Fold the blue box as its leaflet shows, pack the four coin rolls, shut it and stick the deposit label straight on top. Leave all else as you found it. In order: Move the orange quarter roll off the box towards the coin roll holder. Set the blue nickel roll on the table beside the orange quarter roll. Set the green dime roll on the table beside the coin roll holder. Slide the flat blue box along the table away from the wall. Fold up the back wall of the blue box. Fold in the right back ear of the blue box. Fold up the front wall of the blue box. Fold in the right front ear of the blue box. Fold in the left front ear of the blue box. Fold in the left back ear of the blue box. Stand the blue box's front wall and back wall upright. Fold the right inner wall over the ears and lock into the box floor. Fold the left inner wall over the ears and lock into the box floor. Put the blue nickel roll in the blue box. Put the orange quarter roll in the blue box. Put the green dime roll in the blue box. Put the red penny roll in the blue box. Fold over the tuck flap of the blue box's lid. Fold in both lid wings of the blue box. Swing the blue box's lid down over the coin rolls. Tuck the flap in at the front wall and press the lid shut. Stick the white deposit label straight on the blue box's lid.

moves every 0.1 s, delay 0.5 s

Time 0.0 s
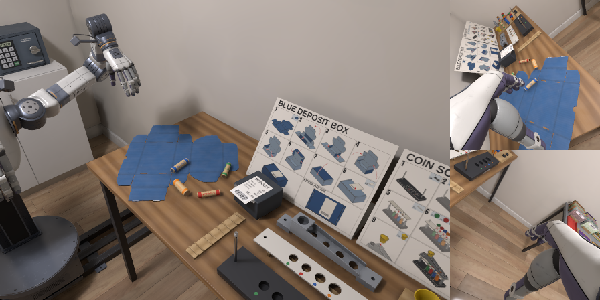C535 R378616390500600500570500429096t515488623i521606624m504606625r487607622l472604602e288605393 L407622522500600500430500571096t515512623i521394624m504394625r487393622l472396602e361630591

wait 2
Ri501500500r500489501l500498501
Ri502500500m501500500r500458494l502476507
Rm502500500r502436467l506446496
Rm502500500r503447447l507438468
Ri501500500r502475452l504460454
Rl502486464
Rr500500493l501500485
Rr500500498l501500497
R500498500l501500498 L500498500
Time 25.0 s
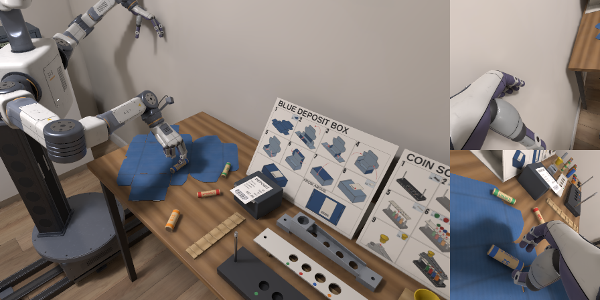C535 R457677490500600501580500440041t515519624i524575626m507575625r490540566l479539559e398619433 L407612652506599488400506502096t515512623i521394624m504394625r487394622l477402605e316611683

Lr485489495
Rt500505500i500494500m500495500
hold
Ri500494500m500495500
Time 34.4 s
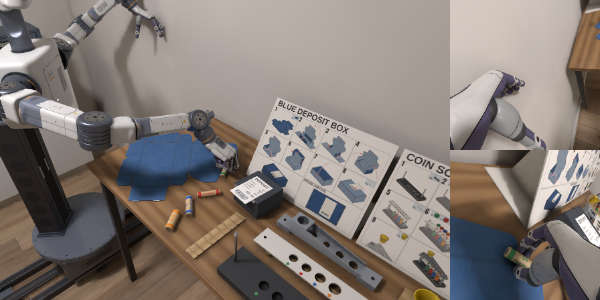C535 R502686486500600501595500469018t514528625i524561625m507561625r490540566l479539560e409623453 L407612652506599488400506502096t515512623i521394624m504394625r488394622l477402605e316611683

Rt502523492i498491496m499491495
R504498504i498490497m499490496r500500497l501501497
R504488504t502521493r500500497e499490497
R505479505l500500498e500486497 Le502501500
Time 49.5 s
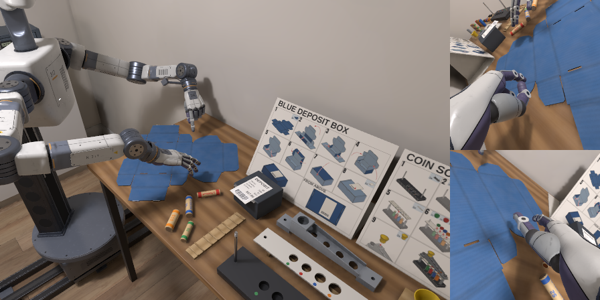C535 R456677465505600504582493557030t562600576i527639602m505651604r482639603l459613595e365617408 L466678555502600493466507594000t532422594i529390621m505460564r490462559l478462555e394650625

Rt482487507r509447441l513443453
Rt489492503i500493504r504487461
Rt496497500i500494503m500501493r499500484l504499483
Rt499498501m500500497l502501495
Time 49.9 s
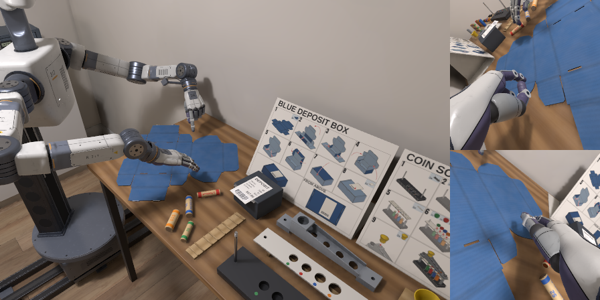C535 R456677465505600504582493557000t548589590i528620616m505555610r481566615l467575604e365617408 L466678555502600493466507594000t533422594i529390621m505460564r490462559l478462555e394650625

R500506500r499501496l501501497 L500506500
R500518500t500498500m500500499 L500517500
R500525501 L500525500
R500525501 L500526500
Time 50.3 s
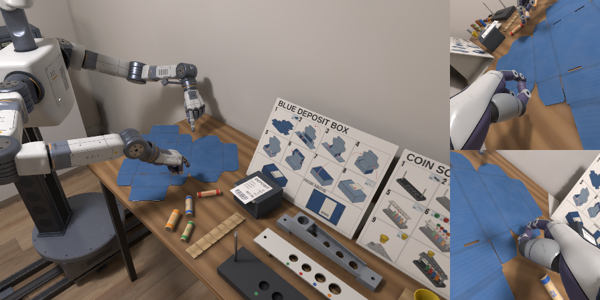C535 R456677465505600504582493557000t533580595i529612620m505540565r491537563l477536557e365617408 L466678555502600493466507594000t533422594i529390621m505460564r490462559l478462555e394650625

R500520500 L500520500
R500515500 L499514500
R500508500 L500508500
R500504500 L500505500
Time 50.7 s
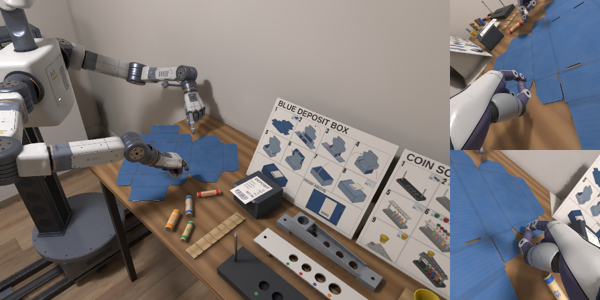C535 R456683465505600504582493557000t533578594i529610621m505540564r490538559l478537555e366618408 L466683555502600494466507594000t533422594i529390621m505460564r490462559l478462555e393652625

L500504500
hold
L500503500501500500500
Ri500499501
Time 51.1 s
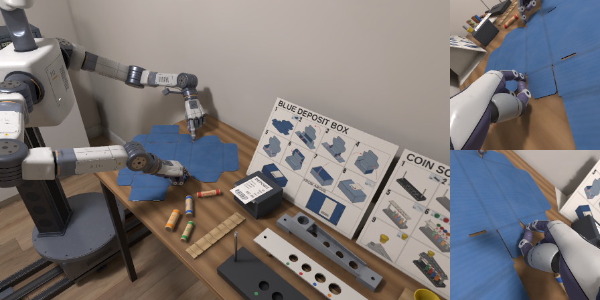C535 R457689465506600504582493557000t533578594i529610621m505540564r490538559l478537554e367620409 L465689555502600493466507594000t533422594i529390621m505460564r490462559l478462555e391655624

Li499502501
R500501500
R499500499 L499502499
R495499498 L496501497
R485499493500500500500 L487501493i500502501
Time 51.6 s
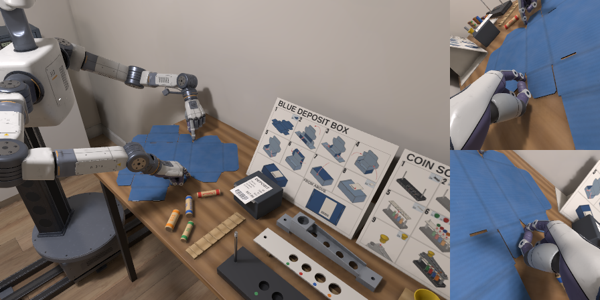C535 R456689465506600504582493557000t533578594i529611621m505540564r490538559l478537554e367620409 L465689555503600492466509594000t533422594i529389621m505460564r490462559l478462555e391656625

R474499487 L478501488e495504508
R465499483i500499500 L470501484e493505509
R462500483 L468501482i501503501
R464500484i500498500 L470500483i501502500
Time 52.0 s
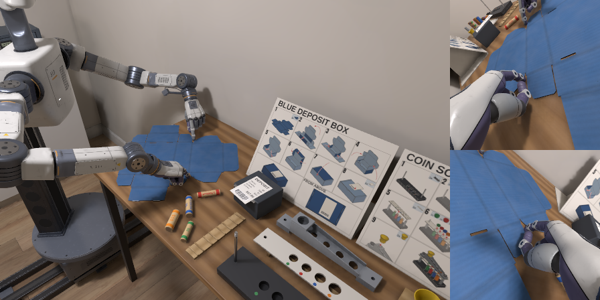C535 R455689465506600504582493557000t533578594i529611621m505540564r490538559l478537554e366620408 L465689554503600492466508594000t533422594i528390621m505460564r490462559l478462555e391656625

R468501485i500499500 L473501485
R479500490 L482501490i502500500
R490500495 L491501494
hold
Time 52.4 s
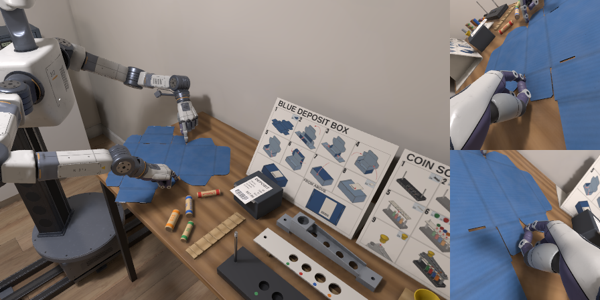C535 R441688458506600504582493557000t533578594i529610621m505540564r490538559l478537554e353618404 L453689547503600493466508594000t533422594i528391622m505460564r490462559l478462555e388658628

hold
Li501499499
Ri500501500
Li500499499
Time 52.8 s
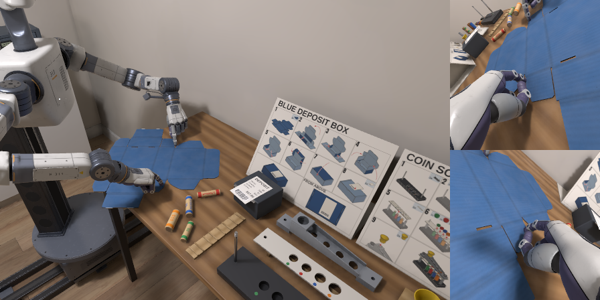C535 R433688454506600504582493557000t533578594i529609621m505540564r490538559l478537554e343616402 L447689544503600493466508594000t533422594i529391622m505460564r490462559l478462555e386660629

R500493500 L500493500
R500479500 L500479500
R500475500 L500474500
R500484500 L500484500
L500496500
hold
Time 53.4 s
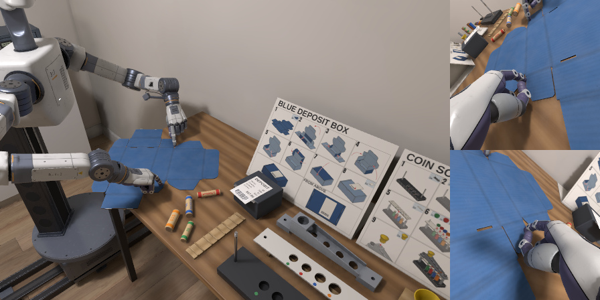C535 R434688454506600504582493557000t533578594i529610621m505540564r490538559l478537554e343616402 L447689544502600493466507594000t533422594i529391621m505460564r490462559l478462555e386660629

hold
R500480500 L500480500
R500464500 L500464500
R499469500 L500468500
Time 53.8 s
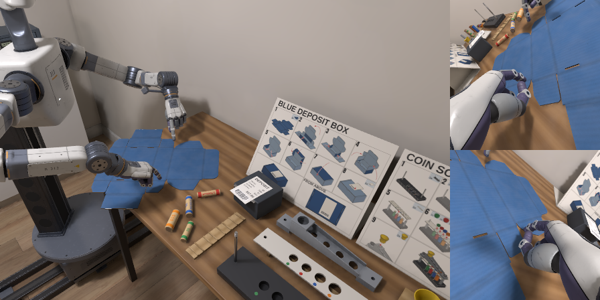C535 R433681454506600504582493557000t533578594i529610621m505540564r490538559l478537554e341615401 L447682544503600493466507594000t533422594i529390621m505460564r490462559l478462555e388657629

hold
hold
R501501500
hold
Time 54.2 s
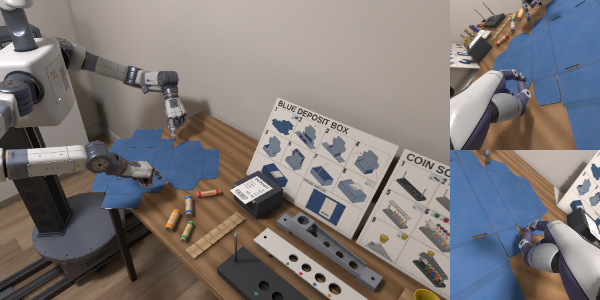C535 R434676454506600504582493557000t533578594i529610621m505540564r490538559l478537554e340615401 L447677544503600493466507594000t533422594i529390621m505460564r490462559l478462555e390654629

B497498499
B490492496
B479483492
B468474487
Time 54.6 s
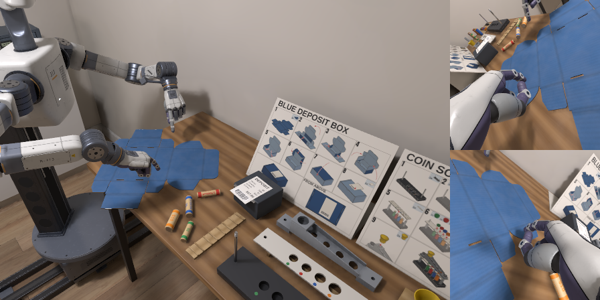C535 R434671454506600504582493557000t533578594i529610621m505540564r490538559l478537554e339615401 L447672544503600493466507594000t533422594i529390621m505460564r490462559l478462555e390653629

B460466483
B456461481
B453458481
B453458481
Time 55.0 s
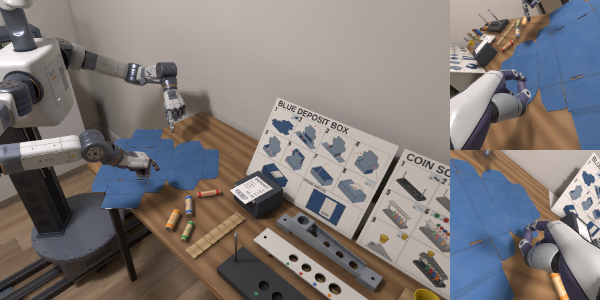C535 R431671452505600504582493556000t533578594i529610621m505540564r490538559l478537554e334615398 L445672541502600493467508594000t533422594i529390621m505460564r490462559l478462555e388653625

B458460481
B465465483
B472473487
B482482492
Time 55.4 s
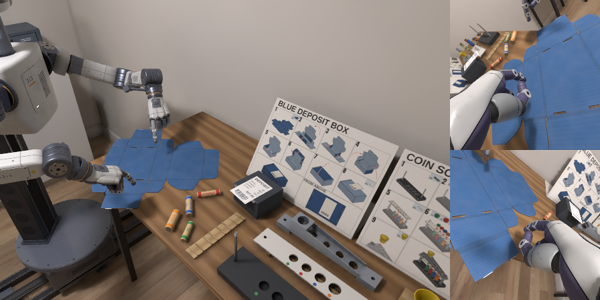C535 R410671430506600504585493552000t533578594i529610621m505540564r490538559l478537554e310615379 L429672518502600493471507596000t533422594i529390621m505460564r490462559l478462555e375653604

B493491497
hold
hold
hold
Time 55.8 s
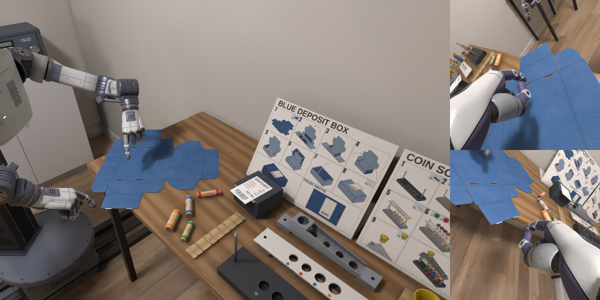C535 R389671407506600504588492548000t533578594i529610621m505540564r490538559l478537554e287615363 L411672494502600493476507597000t533422594i529390621m505460564r490462559l478462555e364653584

hold
hold
hold
hold
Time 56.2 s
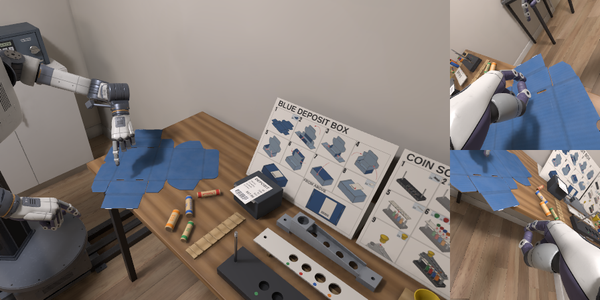C535 R385671403506600504588493547000t533578594i529610621m505540564r490538559l478537554e285615361 L409672490502600493477507597000t533422594i529390621m505460564r490462559l478462555e362653582

hold
hold
hold
R513498508507507507500 L494503526500489500500
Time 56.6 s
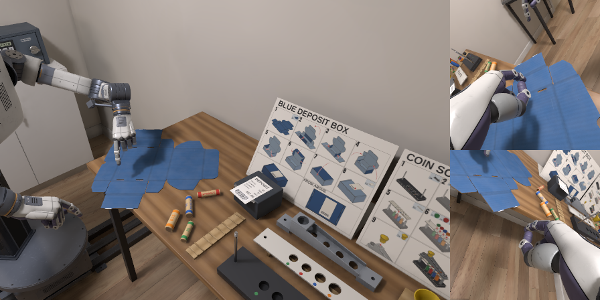C535 R385671403506600504588493547000t533578594i529610621m505540564r490538559l478537554e285615361 L408672490502600493477507597000t533422594i529390621m505460564r490462559l478462555e362653582

R527495516513514513500 L487505552499478499500
R534493522516517516500 L483507567498473498500
R533493522516518516500 L483507566498473499500
R533495520516518517500 L483507565499473499500
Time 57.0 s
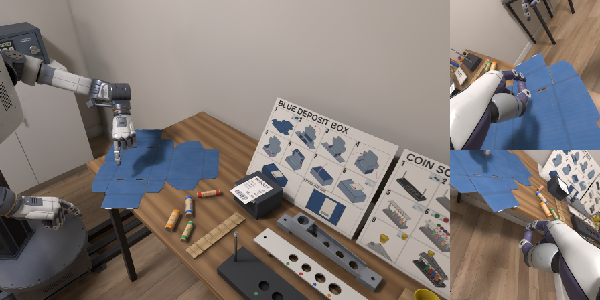C535 R385671403506600503588493547000t533578594i529610621m505540564r490538559l478537554e285615361 L408672490502600493477507597000t533422594i529390621m505460564r490462559l478462555e362653581

R533495519517518517500 L483507565499472499500
R532495520517518516500 L483507565499473499500
R532495520516518516500 L483507566499472499500
R531496520516518516500e536499514 L483507565499472499500
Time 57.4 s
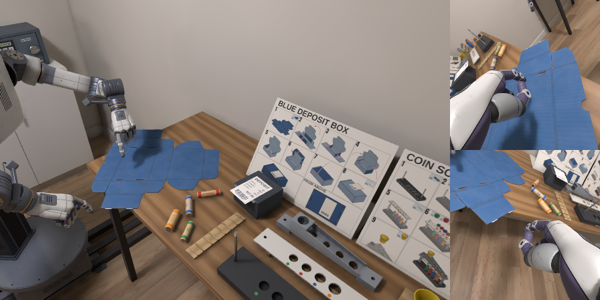C535 R394669410491597521596503529000t533578594i529610621m505540564r490538559l478537554e301616362 L403674510506600492450510586000t533422594i529390621m505460564r490462559l478462555e348657604

R532496519516518516500e535501516 L484508562499473500500
R531496519516518516500e533504517 L487515550499479500500
R531497520517518516500e532506518 L490521537500484500500
R531497521517518516500e528505518 L494517520
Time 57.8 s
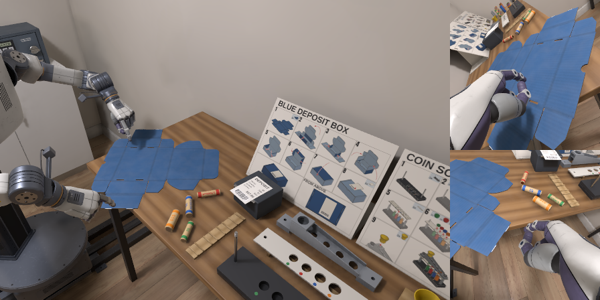C535 R407667419478585548597522507000t533578594i529610621m505540564r490538559l478537554e318618367 L396677537510599493422512561000t533422594i529390621m505460564r490462559l478462555e327654624

R530497521516518516500e526504518 L499507507500497500500
R530496521516518517500e527504520
R530496521517518516500e525504520
R529496521517518516500e522506520
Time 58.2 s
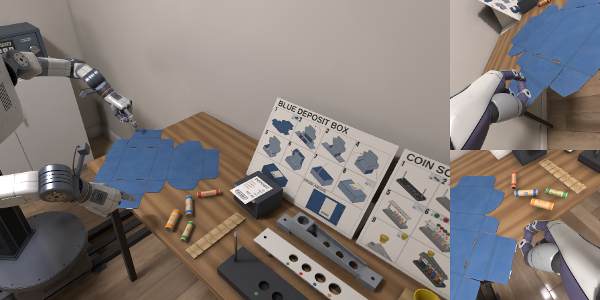C535 R420664428475565571589545491000t533578594i529610621m505540564r490538559l478537554e332619374 L390681560513599495406514531000t533422594i529390621m505460564r490462559l478462555e309644636

R528497521516518516500
R528497522516518516500
R529497523517518516500
R528496523517518516500
